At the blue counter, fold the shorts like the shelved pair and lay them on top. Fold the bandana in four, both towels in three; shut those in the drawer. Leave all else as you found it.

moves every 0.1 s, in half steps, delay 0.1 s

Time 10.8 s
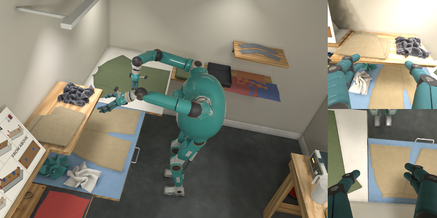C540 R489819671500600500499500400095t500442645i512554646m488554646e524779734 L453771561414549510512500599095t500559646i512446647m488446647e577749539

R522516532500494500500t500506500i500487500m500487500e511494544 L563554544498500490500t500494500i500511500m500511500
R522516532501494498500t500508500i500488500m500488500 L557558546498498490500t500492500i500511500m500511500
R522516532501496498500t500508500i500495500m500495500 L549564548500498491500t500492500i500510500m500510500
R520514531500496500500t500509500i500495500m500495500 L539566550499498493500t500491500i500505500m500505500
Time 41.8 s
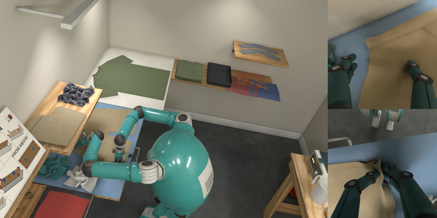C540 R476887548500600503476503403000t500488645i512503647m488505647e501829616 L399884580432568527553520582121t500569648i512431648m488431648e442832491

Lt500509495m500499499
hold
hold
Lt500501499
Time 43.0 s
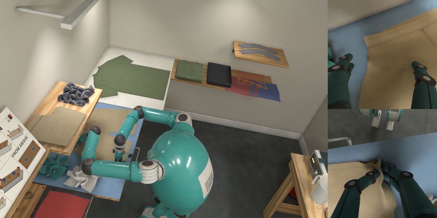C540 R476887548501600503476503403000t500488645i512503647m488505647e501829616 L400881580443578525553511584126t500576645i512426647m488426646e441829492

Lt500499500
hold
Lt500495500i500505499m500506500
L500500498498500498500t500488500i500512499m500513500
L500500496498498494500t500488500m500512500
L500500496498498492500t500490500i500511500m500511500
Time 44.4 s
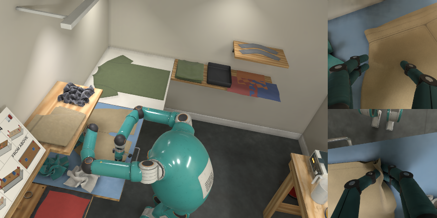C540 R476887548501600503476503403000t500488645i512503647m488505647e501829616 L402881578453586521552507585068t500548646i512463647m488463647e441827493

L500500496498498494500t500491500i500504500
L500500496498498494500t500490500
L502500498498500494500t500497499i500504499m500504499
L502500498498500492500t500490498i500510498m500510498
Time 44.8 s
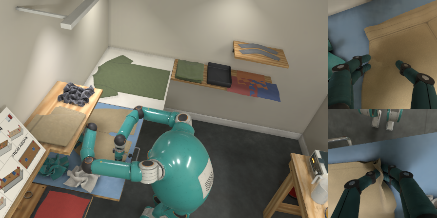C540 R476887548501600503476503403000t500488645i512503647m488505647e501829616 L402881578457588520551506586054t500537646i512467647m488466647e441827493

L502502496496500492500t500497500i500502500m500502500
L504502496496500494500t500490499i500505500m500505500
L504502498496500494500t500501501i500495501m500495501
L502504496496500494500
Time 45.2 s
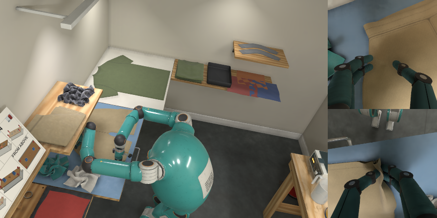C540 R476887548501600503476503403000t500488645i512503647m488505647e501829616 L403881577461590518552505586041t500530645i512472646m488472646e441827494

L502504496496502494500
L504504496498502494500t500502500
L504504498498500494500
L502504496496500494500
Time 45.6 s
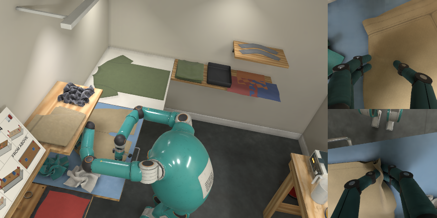C540 R476887548501600503476503403000t500488645i512503647m488505647e501829616 L404882576466592517553504585049t500534646i512468646m488467647e441826494

L502504498496502494500
L504504498496502494500
L504504496496502494500
L502502496496500494500
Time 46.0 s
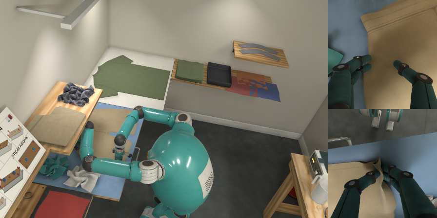C540 R476887548501600503476503403000t500488645i512503647m488505647e501829616 L405882576470594514554504584049t500534645i512467646m488467647e441826495

L502502498498500494500
L502502500
hold
hold
L500502500498500500500
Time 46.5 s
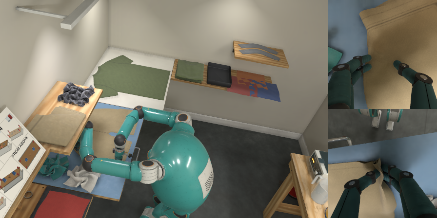C540 R476887548501600503476503403000t500488645i512503647m488505647e501829616 L406883575473595513554503584049t500534645i512467646m488467647e441826496

L500506500496500500500
L500512502494500500500
L500516500492500498500
L500514500494500498500
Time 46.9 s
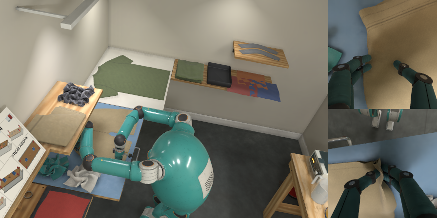C540 R476887548501600503476503403000t500488645i512503647m488505647e501829616 L406884575474596511554505584049t500534645i512467646m488467647e442827497

L500508502496500500500
hold
hold
hold
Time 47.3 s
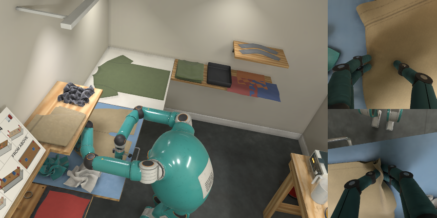C540 R476887548501600503476503403000t500488645i512503647m488505647e501829616 L406886575474596508554508584049t500534645i512467646m488467647e442827500

L500502500
L500506500
L500508500
L500510500
Lt500501500
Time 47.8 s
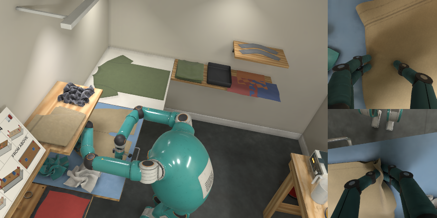C540 R476887548500600503476503403000t500488645i512503647m488505647e501829616 L406887575474596508554507584049t500533645i512467646m488467647e442827500

L498510498
hold
Lt500502501
hold
hold
Lt500502501
hold
Lt500503501
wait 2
L500510500t500496500i500505500m500505500
L500510502500498498500
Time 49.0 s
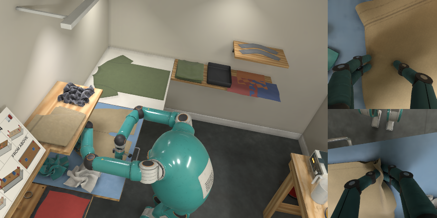C540 R476887548500600503476503403000t500488645i512503647m488505647e501829616 L406887575475596509554507584049t500533645i512467646m488467647e442828499

L502510502t500495500m500505500
L502508502t500496500i500505500m500505500
L504508504t500495500i500505500
L504508504m500505500
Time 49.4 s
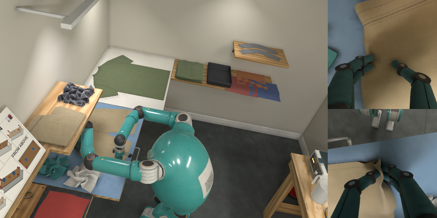C540 R476887548500600503476503403000t500488645i512503647m488505647e501829616 L406887576475596509553506584041t500529645i512473646m488470647e442828500

L504508504t500496500i500505500m500505500
Lt500496500i500504500m500505500
L502508504t500496500i500504500m500505500
L504508504t500496500i500504500m500505500
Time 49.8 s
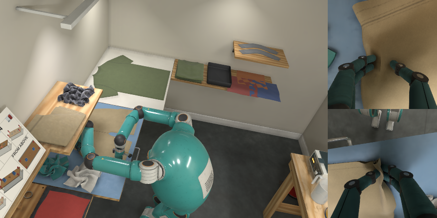C540 R476887548500600503476503403000t500488645i512503647m488505647e501829616 L407887577475596509553506584031t500524645i512479646m488474646e443828501

L504508504t500496500i500504500
L504508504t500496500i500504500m500505500
L504508506t500496500i500504500m500499500
L504508506t500496500i500504500m500499500
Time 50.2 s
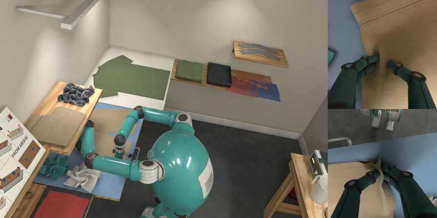C540 R476887548500600503476503403000t500488645i512503647m488505647e501829616 L407887578475596508553507584024t500520645i512483646m488476646e443828502

L504508504t500496500i500505500
L504508504t500496500i500505500m500499500
Lt500496500i500505500
L502508502t500496500i500505500m500499500
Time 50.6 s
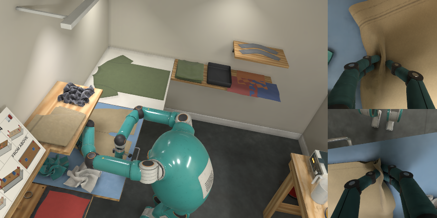C540 R476887548500600503476503403000t500488645i512503647m488505647e501829616 L408887579475596508553507584018t500515645i512488647m488473646e443828503

L502508502t500496501i500505500
Lt500495500i500506499
L500510500t500495500i500506500m500499501
Lt500494500i500506500
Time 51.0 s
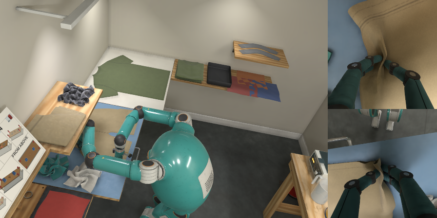C540 R476887548500600503476503403000t500488645i512503647m488505647e501829616 L408887579475596509554506584013t500512646i512492647m488472646e443828503

Lt500495500i500506500
Lt500494500i500507499
L498510498t500493499
L498510496t500497499m500501500
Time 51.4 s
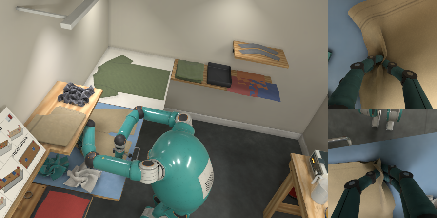C540 R476887548500600503476503403000t500488645i512503647m488505647e501829616 L408887579475596509554506584009t500508647i512493649m488472647e443828503

L498510496t500488494i500513494m500508498
Lt500480489i500520490m500515496
Lt500474485i500524487m500519495
Li500524487m500514496
hold
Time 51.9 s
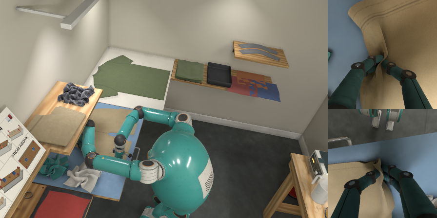C540 R476887548500600503476503403000t500488645i512503647m488505647e501829616 L408887579475596509553506584000t500505646i512494649m488483644e443828503

Lt500476486
Lm500506498
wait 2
R502498506 L500502498502500502500
R501488512 L500496500506502506500
R501474516498500500500 L502488502507502510500
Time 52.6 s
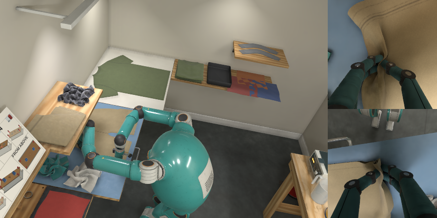C540 R476886549501600503476503403000t500488645i512503648m488505647e501829616 L408887579475596510553506584000t500505646i512494649m488486643e443828502

R503464518 L502482504511500515500t500478488i500523489m500504499
R503462522498500500500 L504480506513500515500t500484492i500518491m500499500
R503462522498500500500 L504480506511502515500t500488494i500515493m500496501
R503462524498500500500 L504480508511502515500m500497501
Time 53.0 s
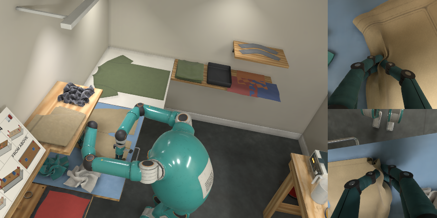C540 R477878553500600502476502403000t500488645i512503648m488505647e503825622 L409883580464592518554504584000t500504646i512493649m488485644e441827496

R505464530498500500500 L502480508511500515500i500516493
R504470534 L504480510511498513500
R504472536500498500500 L503482512509498510500
R506474538 L503482514507496510500
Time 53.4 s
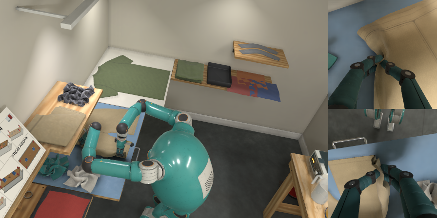C540 R477872559500600500476500403000t500488645i512503648m488505647e505822627 L409878582456586525553503585000t500504646i512493649m488483645e441827494

R506476540500498498500 L503482514507496510500
R506478540500498498500 L503484514510496508500
R506478538 L503484514510496508500
R506476538500498500500 L503484514507498510500
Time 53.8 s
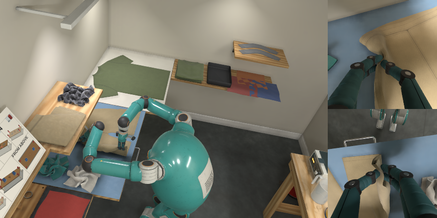C540 R479866568500600500478500402000t500488645i512503648m488505647e510819634 L409874585449581529551502586000t500504646i512493649m488483645e441826494

R506476538 L503484514507498510500
R504482532 L504488510506496508500
R503488522 L502492508504498506500
R501494512 L500496504
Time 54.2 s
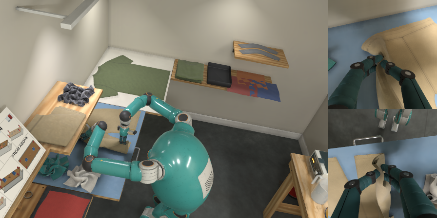C540 R480861575500600500479500402000t500488645i512503648m488505647e514816640 L410871588443576531549500587000t500504646i512493649m488483645e441826496

R500498504500498500500 L500498500502500500500
hold
hold
hold
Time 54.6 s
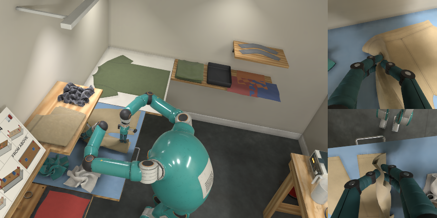C540 R480860577500600500480500402000t500488645i512503648m488505647e515816641 L410870589442574532549500587000t500504646i512493649m488483645e441826496

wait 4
B501498500
B502495500
B503490500
B505485500
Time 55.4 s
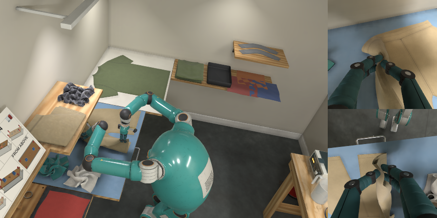C540 R480860579500600500480500402000t500488645i512503648m488505647e516816643 L410870591442574533549500587000t500504646i512493649m488483645e442826498

R502500502 B507480500
B509476500
B510472500
B510469500
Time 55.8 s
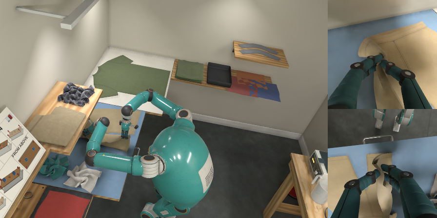C540 R482860590500600500480500402000t500488645i512503648m488505647e517816654 L412870602442574533549500587000t500504646i512493649m488483645e443826509

B511467500
B512465500
B513464500
B513463500
